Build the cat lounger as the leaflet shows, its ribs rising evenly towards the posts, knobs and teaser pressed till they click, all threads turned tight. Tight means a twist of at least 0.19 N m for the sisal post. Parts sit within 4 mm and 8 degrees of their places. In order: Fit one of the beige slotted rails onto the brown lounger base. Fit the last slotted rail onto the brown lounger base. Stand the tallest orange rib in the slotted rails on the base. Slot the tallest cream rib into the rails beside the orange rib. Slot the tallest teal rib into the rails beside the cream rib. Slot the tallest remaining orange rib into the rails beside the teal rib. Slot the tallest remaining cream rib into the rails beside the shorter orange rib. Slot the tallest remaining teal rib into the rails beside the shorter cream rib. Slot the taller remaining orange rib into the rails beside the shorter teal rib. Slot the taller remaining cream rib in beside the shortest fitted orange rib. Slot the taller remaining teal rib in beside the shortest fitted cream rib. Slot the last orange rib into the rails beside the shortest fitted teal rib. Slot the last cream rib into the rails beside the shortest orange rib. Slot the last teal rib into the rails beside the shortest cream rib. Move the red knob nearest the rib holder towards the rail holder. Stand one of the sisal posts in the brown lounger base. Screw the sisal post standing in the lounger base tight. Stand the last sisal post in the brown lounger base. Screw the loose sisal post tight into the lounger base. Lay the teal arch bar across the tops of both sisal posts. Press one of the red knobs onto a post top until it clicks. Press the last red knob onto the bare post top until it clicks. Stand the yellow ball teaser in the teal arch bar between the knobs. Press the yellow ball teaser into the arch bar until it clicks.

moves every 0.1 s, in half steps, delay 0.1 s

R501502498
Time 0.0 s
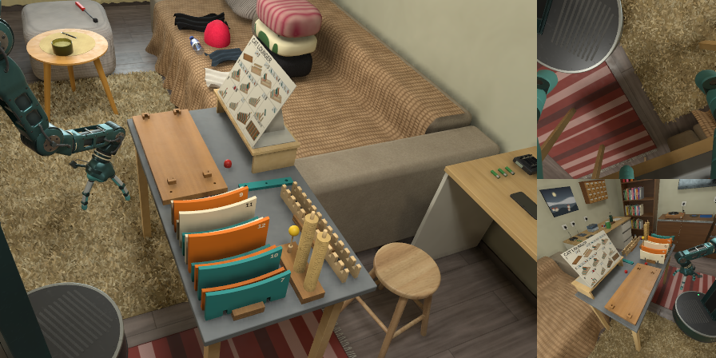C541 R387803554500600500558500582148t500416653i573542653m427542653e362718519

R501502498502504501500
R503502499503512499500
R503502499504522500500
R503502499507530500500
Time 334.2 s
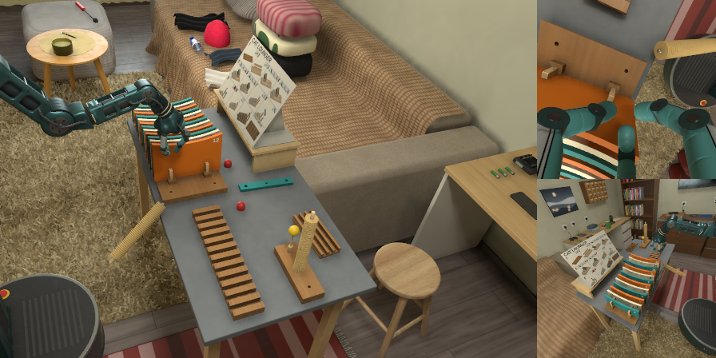C541 R444755566499600500402499478013t500482650i512507649m489506648e372706528

R502502501500600500500t500494503i508505504
R503502499499608502500
R503502499497610501500
R503502499497610501500
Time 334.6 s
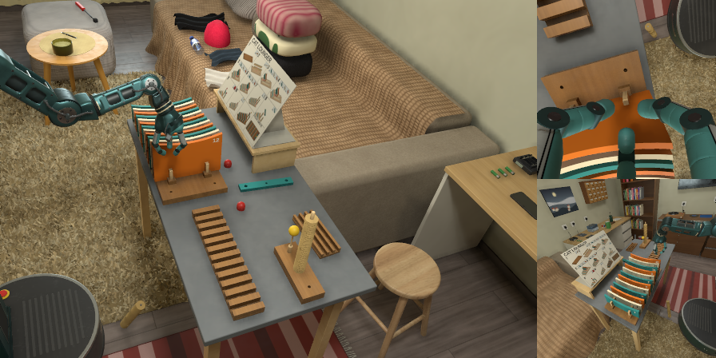C541 R444756566499600501411498547029t500477653i519511652m480511653e375702534

R503502499497608501500t500498500i502501500m498501500
R504500498499594502500t500492500i507504500m493504500
R503500499500576500500t500491500i508505500m492505500
R503502499500544500500
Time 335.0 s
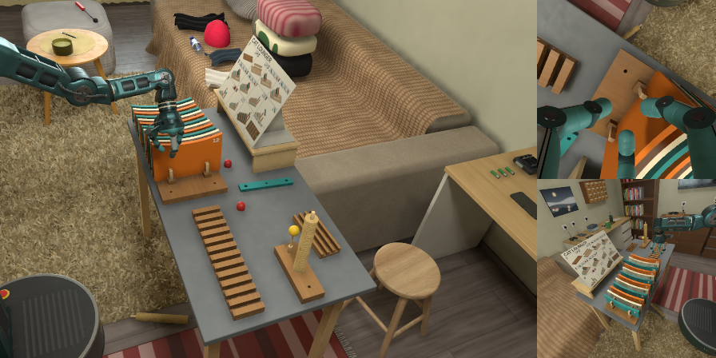C541 R444756566499600501463499593038t500472653i523514652m476514653e385689543

R501502498
R502502497499502502500
hold
hold
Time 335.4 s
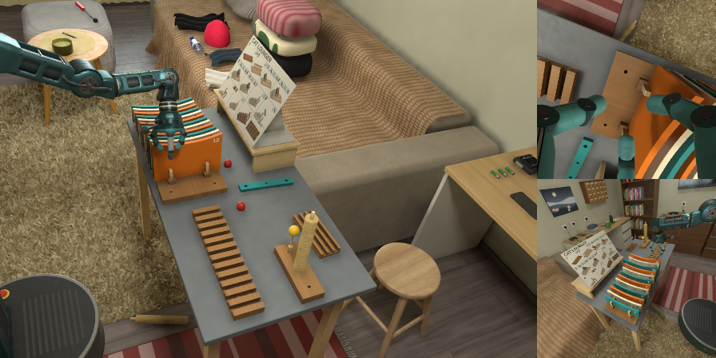C541 R444755566499600500476499597048t500467653i528516652m472516653e389683545

hold
hold
hold
R501502498500496500500
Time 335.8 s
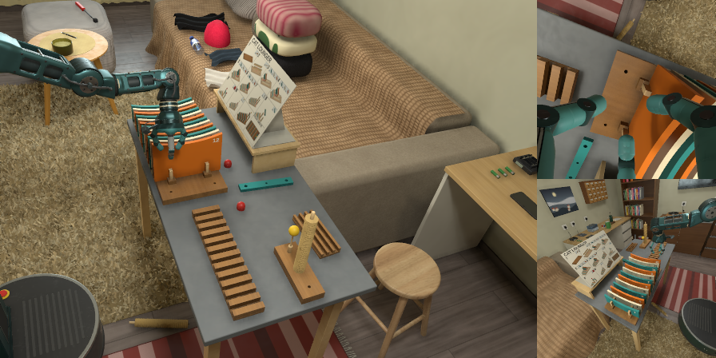C541 R444755566499600500476499597048t500467653i528516652m472516653e389682545

R501502498500472500500
R500504500500444500500
R500504500503416499500
R501502498503400499500
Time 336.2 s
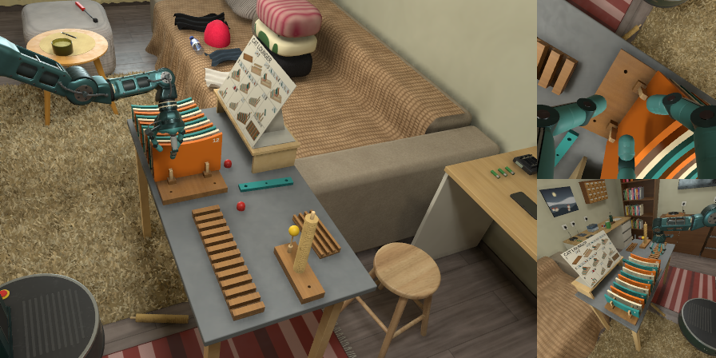C541 R444756566499600500451499587048t500467653i528516652m472516653e385688543

R502502497501392498500
R502502497501390498500t500503500i498499500m503498500
R502504497501392498500t500505500i496498500m505497500
R502504497501394498500t500505500i496498500
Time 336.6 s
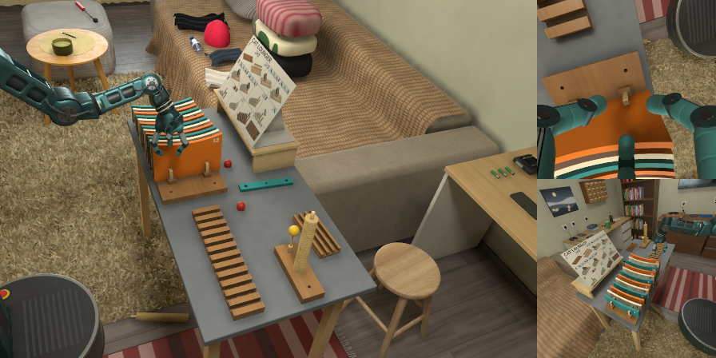C541 R444755566499600500404499529046t500469653i527516652m473516653e375701534

R502504497501406498500t500505500i496498500m505497500
R502502497501428498500t500505500i496498500m504498500
R502502497500484500500t500501500i499499500m502499500
R501504498502540501500t500506498i493496497m508496497
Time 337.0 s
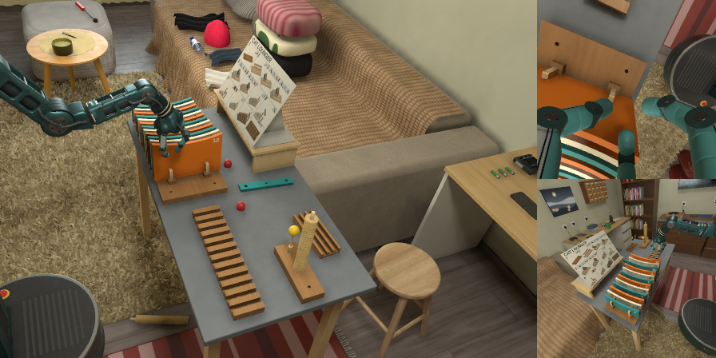C541 R444755566500600500404500471033t500476653i523513652m479512653e371706528

R500504500501580503500t500501500i498499500m501499500
R502502501499600502500t500503499i496498499m504498498
R504502500497608501500t500498501i501501501m498501501
R503502499498610499500m498501501
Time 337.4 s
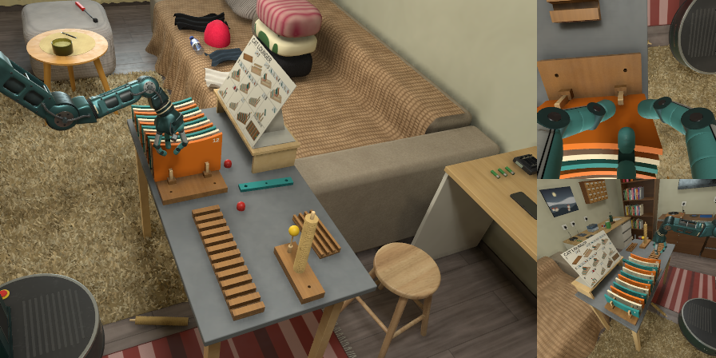C541 R444756566499600501404498529026t500478652i519511651m482510651e373704532

R503502499498610499500
R503502499497608501500t500497500i503502500m496502500
R503500499499594502500t500491500i508504501m492505500
R503500499499570502500
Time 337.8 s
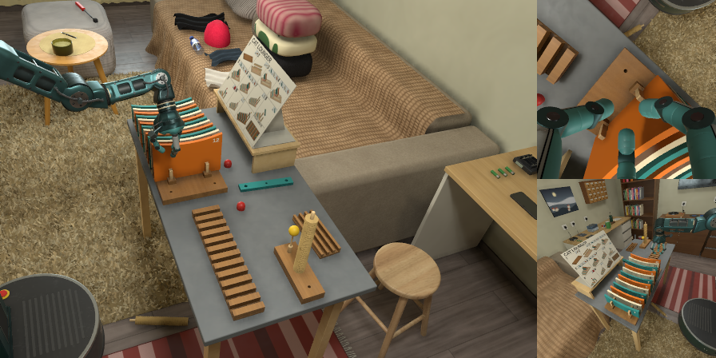C541 R444756566499600500451499587033t500475652i521512652m479512652e382693541

R502502497500516500500
R501502498500460500500
R499504497500420500500m499501500
R501502498500400500500
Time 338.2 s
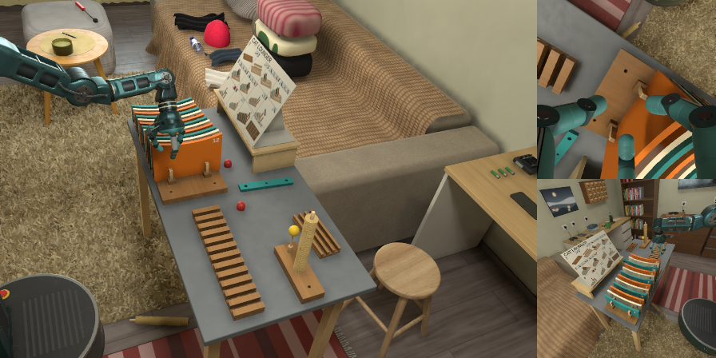C541 R444756566499600501451499587047t500468652i527516653m473516652e385689543

R499504497501392498500
R502502497503390499500t500503500i497498500m503499500
R502502497503390499500t500505500i495497500m504497500
R502502497501394498500t500505500i495497500
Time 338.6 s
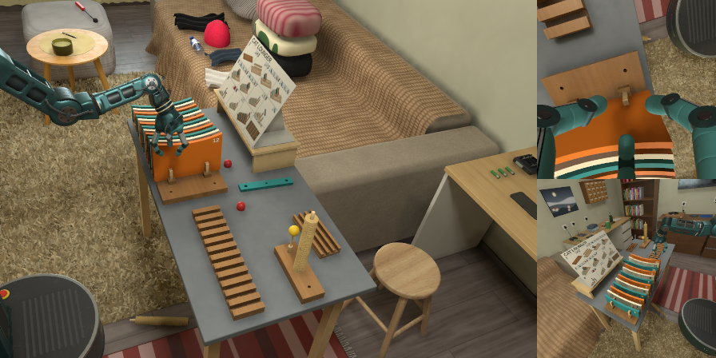C541 R444755566499600500404498529044t500469652i526515653m473515652e375701534

R502504497501406498500t500505500i495497500m504497500
R504502498501428498500t500502500i499499500m502499500
R502504497501484498500t500506498i491495496m508495497
R501504498500540500500t500502500i499499500m502499500
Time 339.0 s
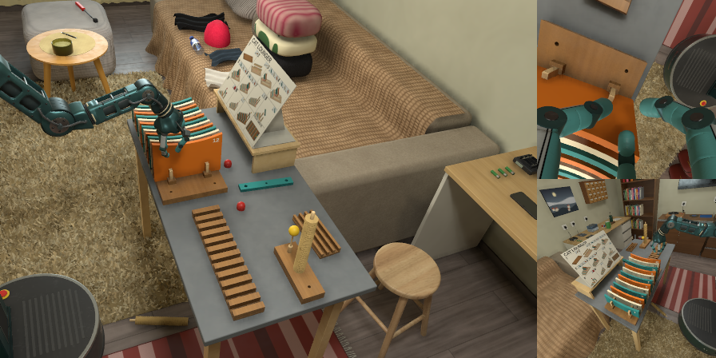C541 R444755566500600500404500471034t500475652i521512653m478513652e372706528

R500504500501580503500t500504499i494497498m505497498
R502502501499600502500t500509497i489494495m511494495
R503502499497608501500t500499501i502501501m499501501
R503502499498610499500
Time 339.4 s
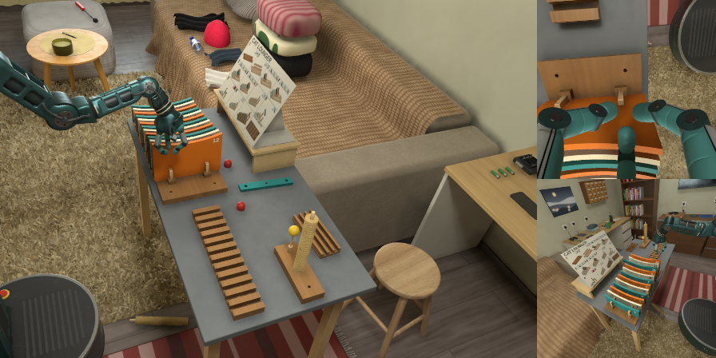C541 R444756566499600501404499529014t500483650i512507649m487508649e373704532

R503502499498610499500
R503502499499606502500t500497500i505503501m496502501
R503500499499594502500t500492500i508505500m493504500
R504500498497572501500t500491500i508505500m492505500
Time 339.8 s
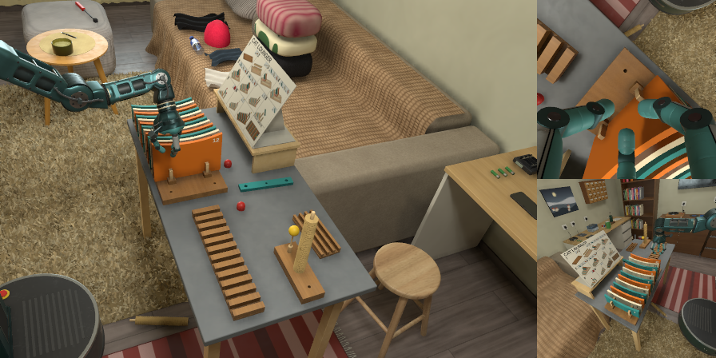C541 R444756566499600501450499587031t500476652i520512652m480512652e382693541

R502502497498516499500
R501502498500460500500
R498504499502420501500
R501500498502400501500
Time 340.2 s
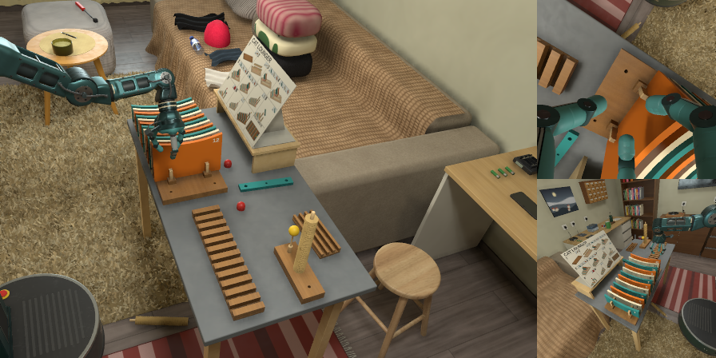C541 R444756566499600500451499587047t500468653i527516652m472516652e385689543

R499504497501390498500
R502504497501390498500t500503500i498499500m502499500
R502504497501390498500t500505500i496498500m504498500
R504502498503394499500t500505500i496498500
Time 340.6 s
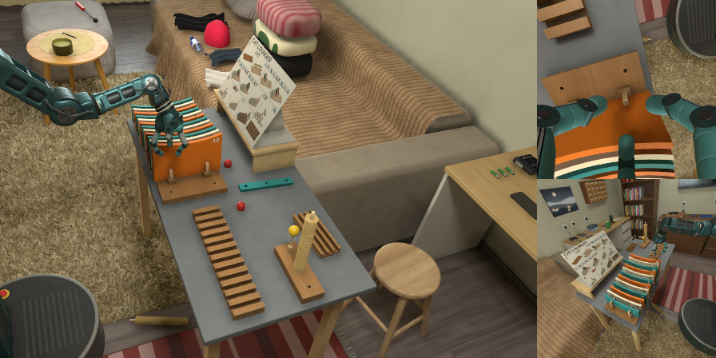C541 R444755566499600500404499529045t500469653i527515652m473516652e375701534

R502502497501406498500t500505500i496498500m504498500
R502502497501430498500t500505500i496498500m504498500
R502504497500484500500t500503500m504498500
R501504498502538501500t500505498i493496497m507496497
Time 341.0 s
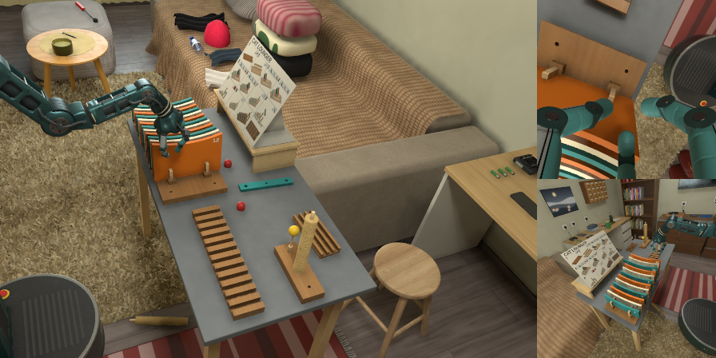C541 R444755566500600500404500472033t500476653i522513652m478513652e371706528

R500504500502580501500t500501500i499499500m501499500
R502502501499600502500m500500501
R503502499497610501500t500498501
R503502499497610501500
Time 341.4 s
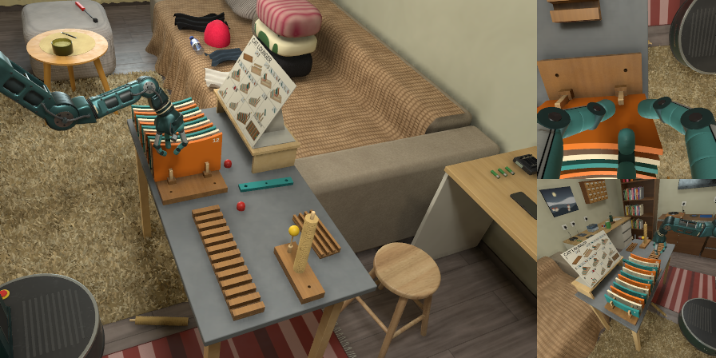C541 R444755566499600501404498528029t500478652i520511652m480512652e373704532

R503502499497610501500
R503500499497606501500t500497500i502501500m498501500
R503500499498594499500t500492500i507504500m493504500
R503502499500572500500t500492500i508504500m492504500
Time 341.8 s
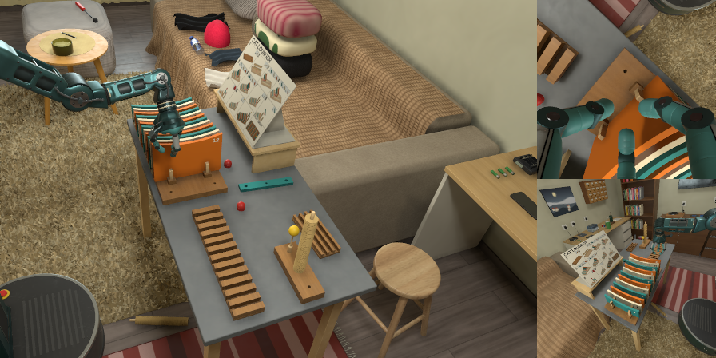C541 R444756566499600500451499587032t500475653i521512652m479512653e382692541

R502502497500516500500
R502502497500460500500
R499504497500418500500t500499500
R501502498500400500500
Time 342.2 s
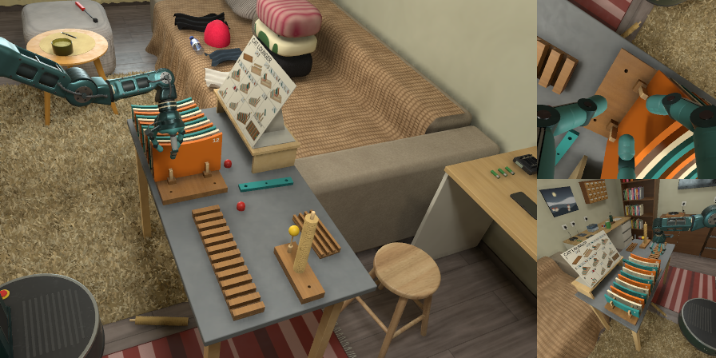C541 R444756566499600501451499587047t500468653i528516652m472516653e385689543

R501502498500392500500
R501502498503392499500t500503500i498499500m503498500
R502504497503390499500t500505500i496498500m505497500
R502504497501392498500t500505500i496498500
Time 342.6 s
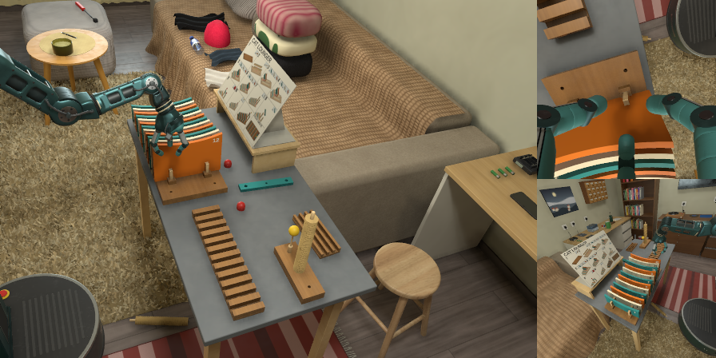C541 R444755566499600501404499529045t500469653i527516652m473515653e375701534

R502502497501406498500t500505500i496498500m505497500
R501502498501430498500t500505500i496498500m504498500
R502502497501484498500t500501500i499500500m501499500
R502504497500538500500t500505498i493496497m507496497
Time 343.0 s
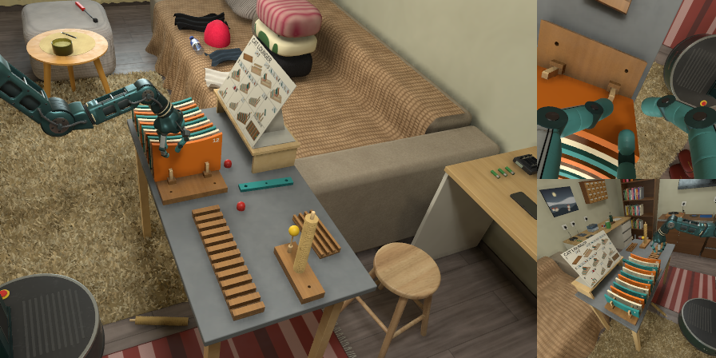C541 R444755566500600500404500472033t500476653i523513652m479512653e371706528

R501504498501580503500t500501500i498499500m501499500
R502502501499602502500t500503499i497498499m504498498
R503502502497610501500t500506498i494496498m507496497
R503502499498610499500t500499501i501500501m498501501
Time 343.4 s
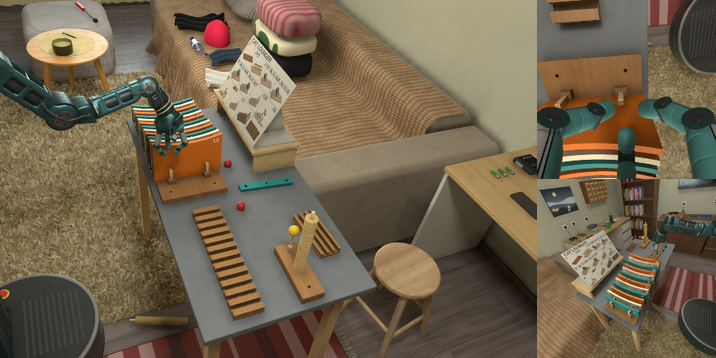C541 R444755566499600501404499529026t500479652i519511651m483510651e373704532

R503502499498610499500
R503502499499606502500t500493502i506503502m493504503
R503500499499594502500t500490501i508505501m491505501
R502500497499576502500t500491500i508505500m492505500
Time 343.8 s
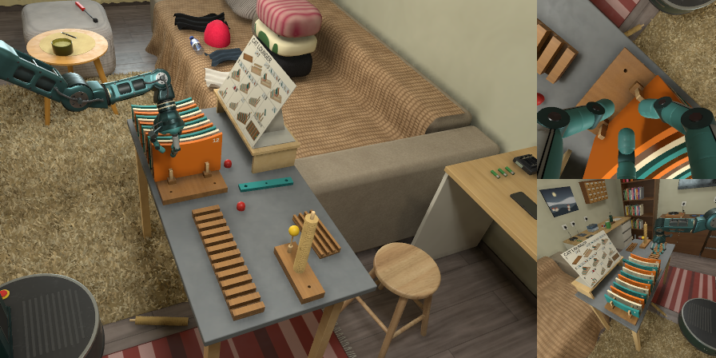C541 R444756566499600501451499587032t500475653i521512652m479512653e382693541

R502502497499544502500
R503502499500516500500
hold
hold
